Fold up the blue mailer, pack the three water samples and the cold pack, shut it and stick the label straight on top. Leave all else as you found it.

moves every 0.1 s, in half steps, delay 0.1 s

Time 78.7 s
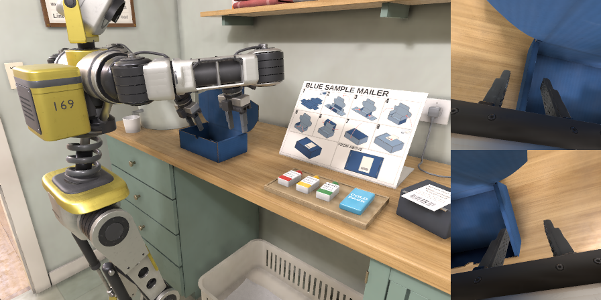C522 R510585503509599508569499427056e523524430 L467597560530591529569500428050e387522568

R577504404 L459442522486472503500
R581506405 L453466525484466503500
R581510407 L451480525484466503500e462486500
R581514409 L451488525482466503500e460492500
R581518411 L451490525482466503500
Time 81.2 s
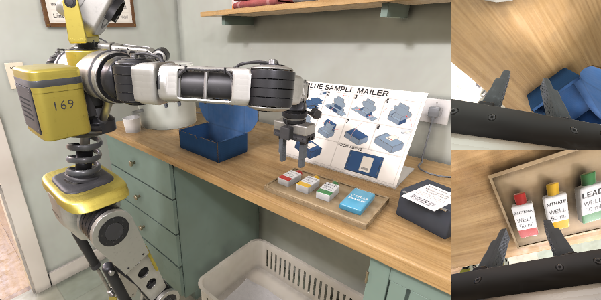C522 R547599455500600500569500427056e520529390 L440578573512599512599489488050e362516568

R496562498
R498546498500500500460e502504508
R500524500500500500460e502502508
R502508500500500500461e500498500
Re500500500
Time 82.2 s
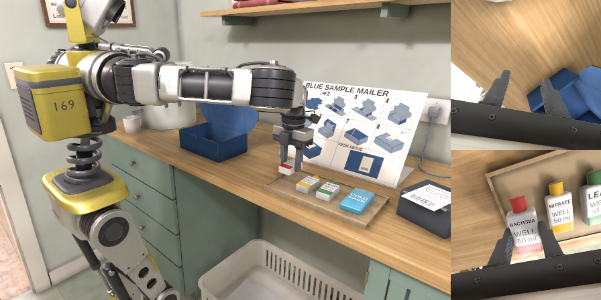C522 R546598456500600500569500427039e520529390 L440578573512599512599489488050e362516568

R442438569
R425474590
R417494599e519492585
R415498599e513490589
R415500599e507492596
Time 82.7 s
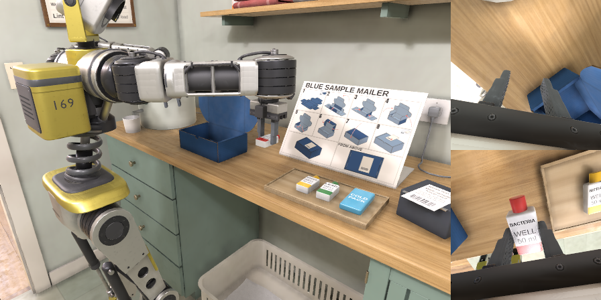C522 R529586477500600499569499427039e523525403 L440578573512599512599489488050e362515568

R415500599e500496602 L500502500
R416498601 Le502498500
R417502599
R417502599
R419506599
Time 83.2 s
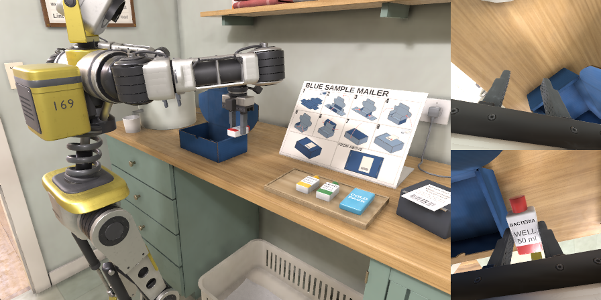C522 R507587503500600499569499427039e523523431 L440578573512599512599489488050e362516568

R420504603
R420504603
R420506601
R420506601
R420506603502498500500
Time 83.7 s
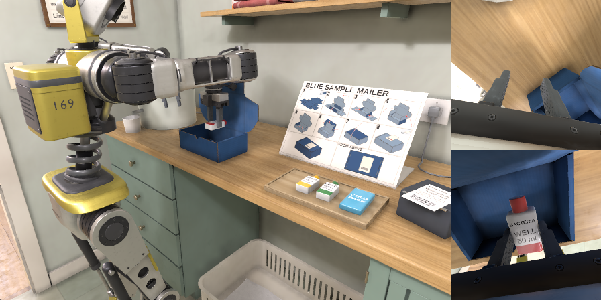C522 R485588530500600499569499427039e510525460 L440578573512599512599489488050e362516568

R425504594
R453502559
R485500521
hold
R504500500
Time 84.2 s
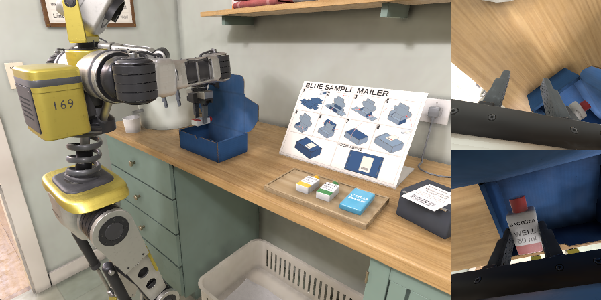C522 R473589546500600500569500428039e492528477 L440578573512599512599489488050e362516568

hold
R500506500
R502536500
R502572500
R502588500
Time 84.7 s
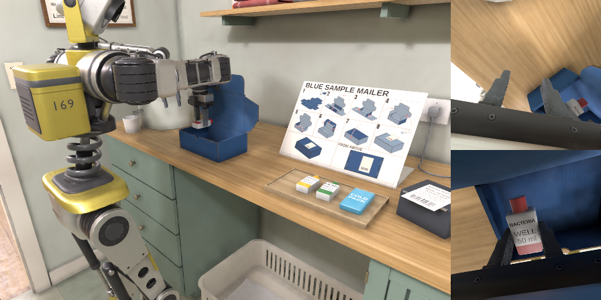C522 R473594546500600500569500428039e492529477 L440578573512599512599489488050e362516568

R504588500
R504574500
R502556500500500500511
R500530502
hold
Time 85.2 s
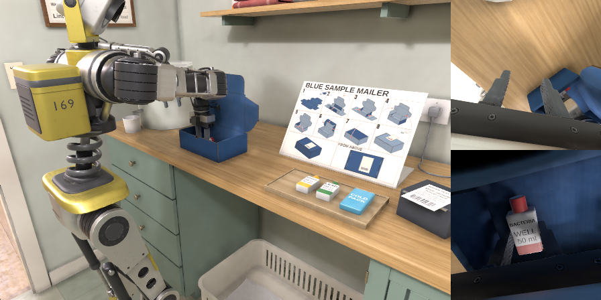C522 R473613546500600499569500428050e489540478 L440578573512599512599489488050e362516568

R500500500
R500490500
R500446500
R502398498
R509376489500504500500
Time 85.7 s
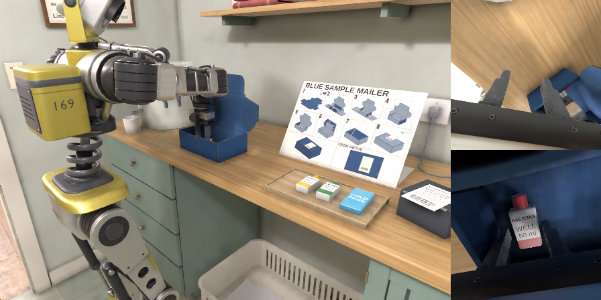C522 R474606547500600500569500428050e489539478 L440578573512599512599489488050e362516568

R520384473500508500500
R545422443500516500500
R567462416500526500500
R580490399498530502500
R582502395498532502500
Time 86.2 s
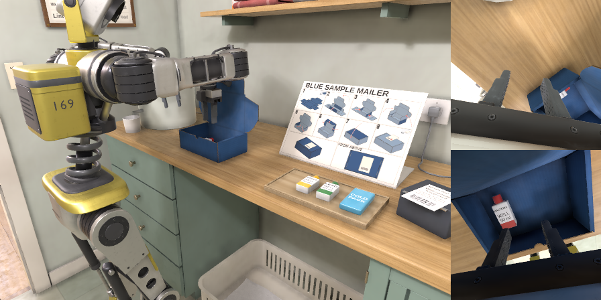C522 R484585533500600501558500419050e504525467 L440578573512599512599489488050e362516568

R582506395498532500500
R582504397498534500506
R582504397498542500500
R582504399498556500500
R579504407500574500500
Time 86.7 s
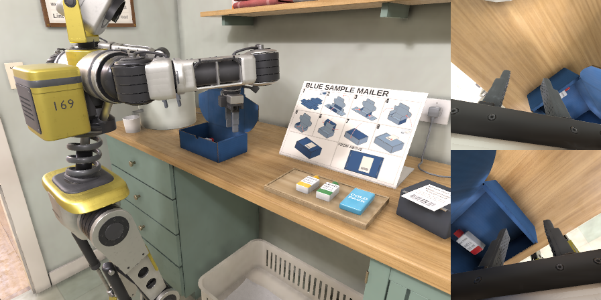C522 R506585505500600500527500404056e521524438 L440578573512599512599489488050e362516568

R573502416500590500500e515496405
R566502424498596502500e507496417
R562502428498598502500e502496426
R562502430498598500500
R562500432500598498500
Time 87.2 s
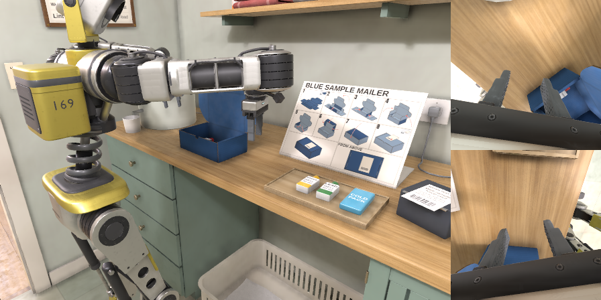C522 R524586484499600500447500415056e524524414 L440578573512599512599489488050e362516568

R564502430500598500500
R566506428500598500500
R568510426498598500500
R568512426498598500500
R568512424500598500500
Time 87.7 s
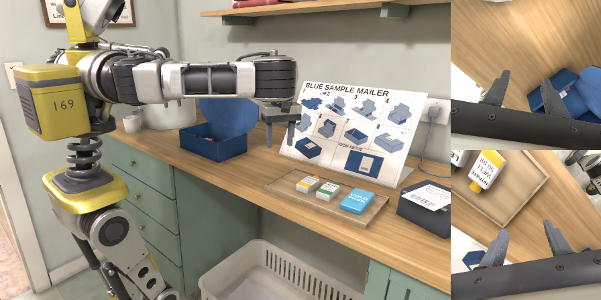C522 R541587465500600500401500490056e522525397 L440578573512599512599489488050e362516568

R570514424500596500500e486502459
R570514424500596500500e488500469
R564512430500590498500e491500474
R540508456498558498500
R515502483
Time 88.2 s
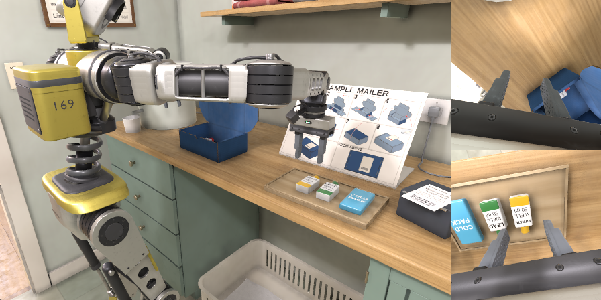C522 R559591445500600501427500568056e519526386 L440578573512599512599489488050e362516568

R502500500500502500500
hold
hold
R494532500
R490564501500498500500
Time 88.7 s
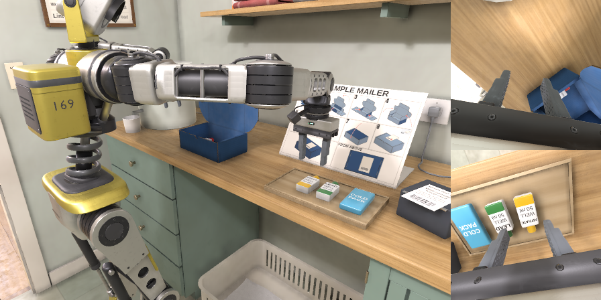C522 R559591445500600501429500571056e518526386 L440578573512599512599489488050e362516568

R490580499500496500500
R494576498
R496562500
R500544500500500500460
R500522500500500500460
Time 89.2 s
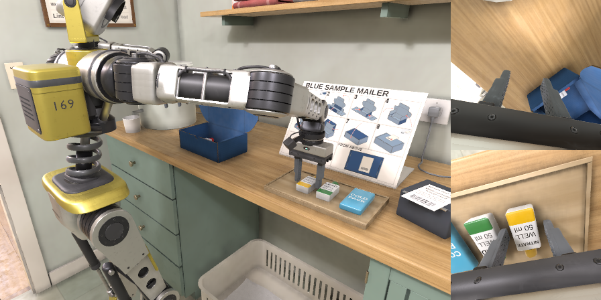C522 R558610445500600500428500569053e519531388 L440578573512599512599489488050e362516568

R498508500500500500461
hold
R498500500
R500456500
R496406502500496500500
R485382517500478500500
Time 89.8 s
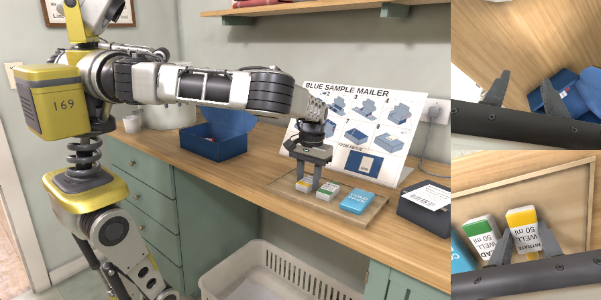C522 R558608445500600500428500569039e519531388 L440578573512599512599489488050e362516568

R468396536500456500500
R453436555500432500500e507478522
R442472567498416500500
R436492572498408500500
R436498574500408502500
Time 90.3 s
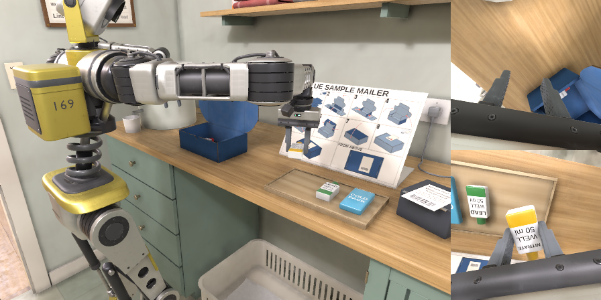C522 R548587455501600500405501530039e520525389 L440578573512599512599489488050e362516568

R436500574500408502500
R438500572500408502500
R438500570500408500500e511494559
R440500568502408500500e509494560
R442498567502408500500e506492564
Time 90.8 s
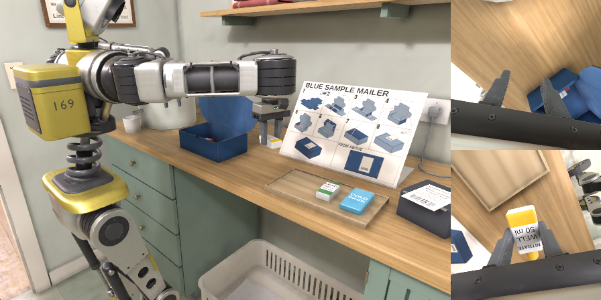C522 R532586475500600499415500447039e524525404 L440578573512599512599489488050e362516568

R444500565500408502500
R444500565500408500500
R444498565500408500500
R438502570500408500500
R434502580500410502500
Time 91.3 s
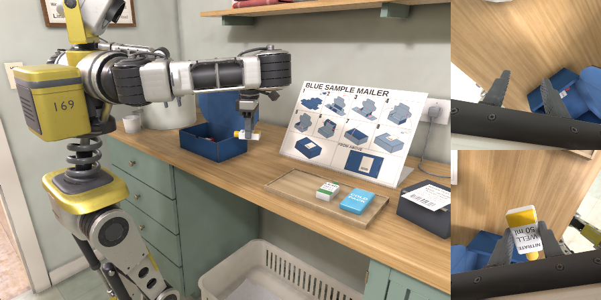C522 R516586492500600500484500401039e524524421 L440578573512599512599489488050e362516568

R429502590500422500500
R425504598502436500500
R424506600502448500500e456504611
R424508602502456500500e446502607
R426508602502460500500
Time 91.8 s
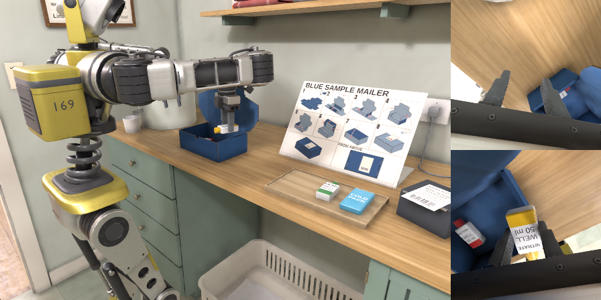C522 R498587517500600499549499413039e517525448 L440578573512599512599489488050e362516568

R431506594500464500500
R455502559500476500500
R483502521
R502500502
hold
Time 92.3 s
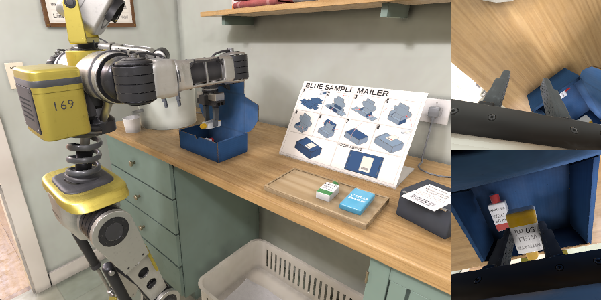C522 R484589535500600499570499428039e504527467 L440578573512599512599489488050e362516568

R502504500
R500536500
R502572500
R502590500
R500588500
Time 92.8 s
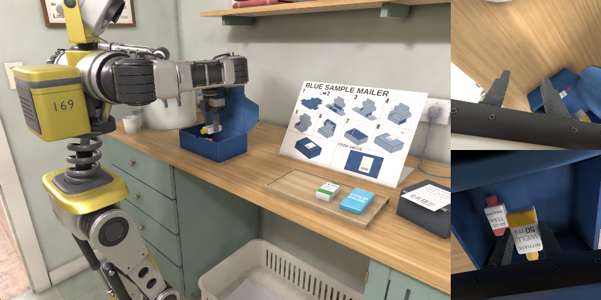C522 R484596535500600499569500428039e504531467 L440578573512599512599489488050e362516568

R500574498
R500556498502500500511
R500530500
R500502500
R500448500
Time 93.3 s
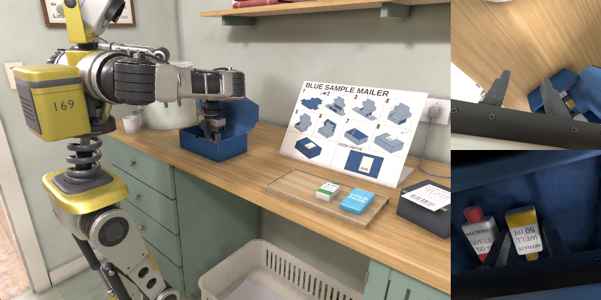C522 R484614535500600500569500428050e502540468 L440578573512599512599489488050e362516568

R502398498
R510376491500504500500
R519384475498510500500
R541422444498522500500
R563462414500532500500
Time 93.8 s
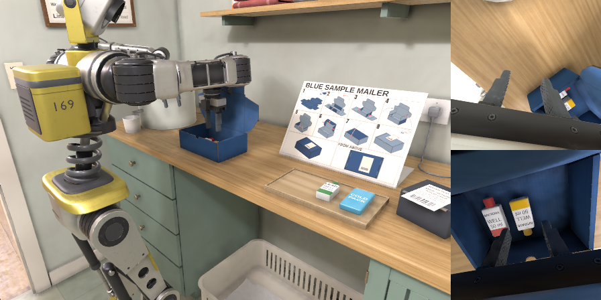C522 R486590533500600500567500426050e507528464 L440578573512599512599489488050e362516568

R576490400500540500500
R576500398500542502506
R578504397498550502500e544496389
R580504397498560500500e532490392
R581504403498576500500
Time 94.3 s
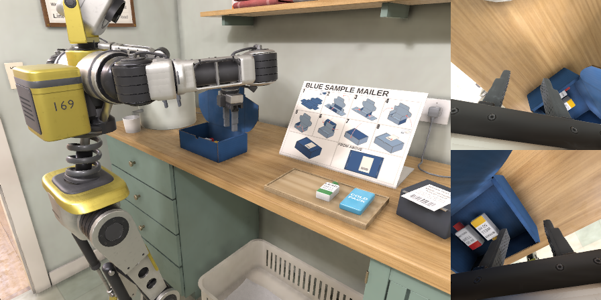C522 R505585508500600500536501407056e521524438 L440578573512599512599489488050e362516568

R579504409498588500500
R577500413498594500500
R575502416500596500500
R576502420500598500500
R576502420500596500500
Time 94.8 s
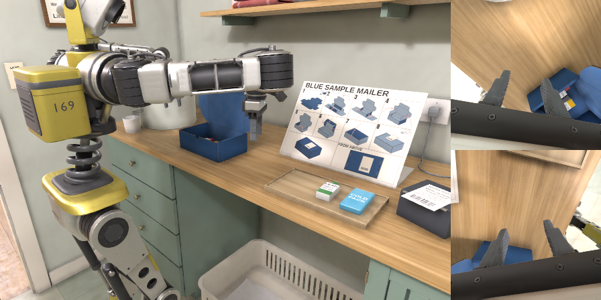C522 R525586484500600500459500409056e524524411 L440578573512599512599489488050e362516568

R577502417498596500500
R579504415498596500500e486500437
R581510413500596500500e485500441
R583512413500596498500e485502451
R583514409498596500500
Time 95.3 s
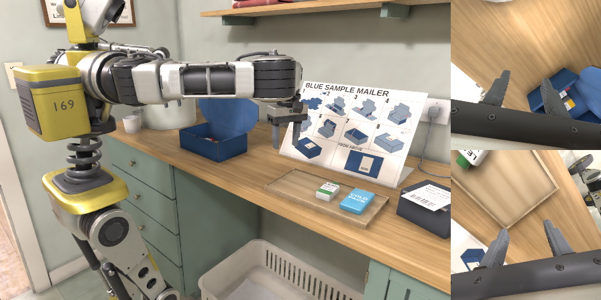C522 R546587461499600501403500475056e521525393 L440578573512599512599489488050e362516568

R585514411500596500500
R585514409500596500500
R579512415500590498500
R549508447500556498500
R517502481
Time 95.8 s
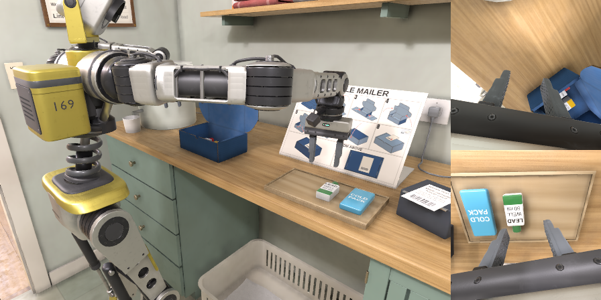C522 R568590437499600501419499559056e518527385 L440578573512599512599489488050e362516568

hold
hold
R496532500
R494564496
R494580494498498500500
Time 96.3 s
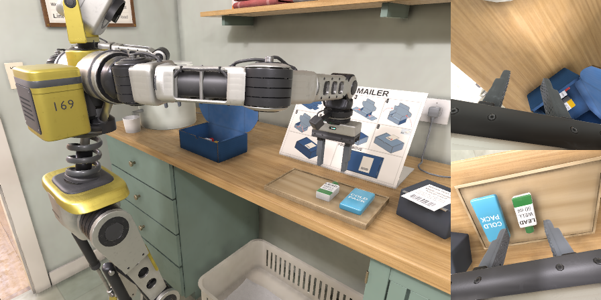C522 R570593435500600501424500565056e518528385 L440578573512599512599489488050e362516568

R496576496
R498562498500498500500
R500544500502498500460
R500524500502500500460
R500508500500500500460
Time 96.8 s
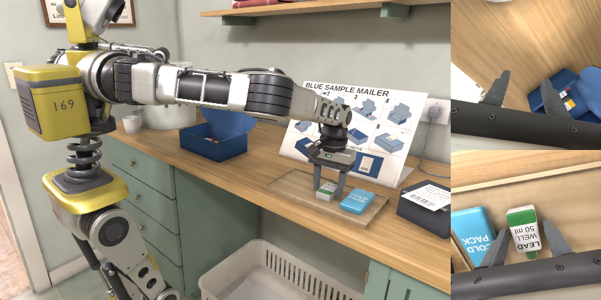C522 R569611434500600500423500564041e519532387 L440578573512599512599489488050e362516568

hold
R498500500
R500456500e495478486
R496406502500496500500
R483382517500482500500
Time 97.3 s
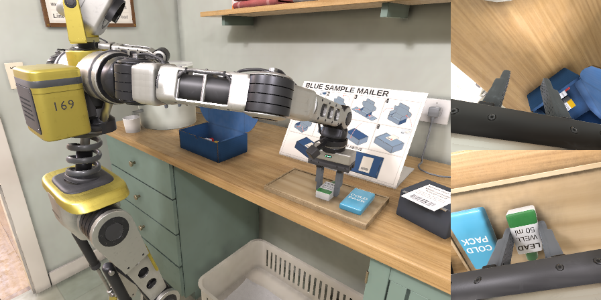C522 R569608434500600500423500564039e519531386 L440578573512599512599489488050e362516568

R466396538500462500500
R447434561500438500500
R430472580498418500500
R421494589498410502500
R419498589500408502500
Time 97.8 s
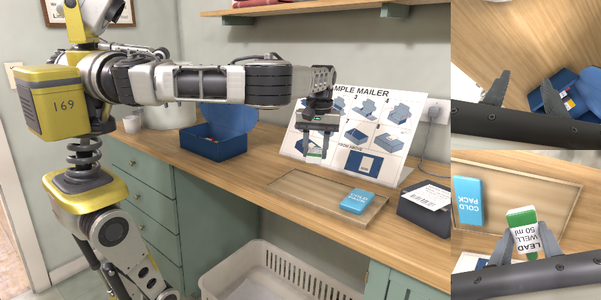C522 R558587446501600500403501526039e518526386 L440578573512599512599489488050e362516568

R421498587502408502500
R423500587500410500500e517490555
R425500584500410500500e515486561
R425500582500408500500e514492565
R428500578500408502500
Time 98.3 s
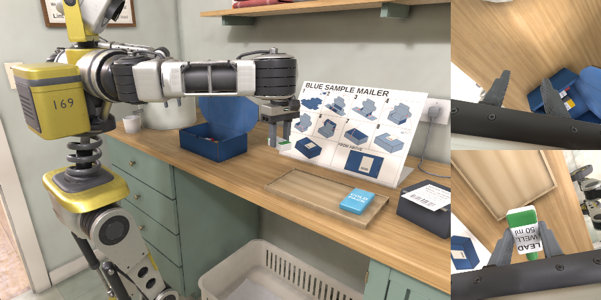C522 R538586469500600500416500445039e523524399 L440578573512599512599489488050e362515568

R430498578500410502500
R430500578500410502500
R428500580500408500500
R429500584502408500500
R427502588502410500500e487494593
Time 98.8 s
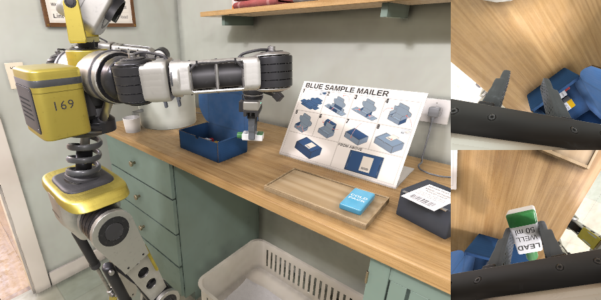C522 R519586490500600499486499401039e524524419 L440578573512599512599489488050e362516568

R427506592500418500500
R430506600500424500500
R432510604500430500500
R437510598502440500500
R461506562502464500500
